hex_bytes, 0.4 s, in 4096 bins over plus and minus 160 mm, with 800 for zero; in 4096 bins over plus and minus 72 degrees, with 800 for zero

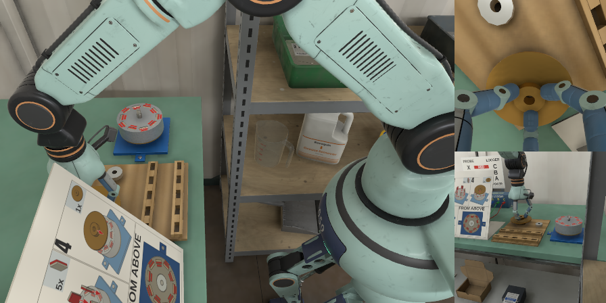R -246 546 376, 0 100 -1, 52 -1 -85, 27, tips 0 -23 145, 19 11 144, -18 11 144. Base. Camera 584, 3 72 69, 100 -4 0

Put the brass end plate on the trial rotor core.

91E6DD4DB800800800E898008008008008008007F67F4800800800800
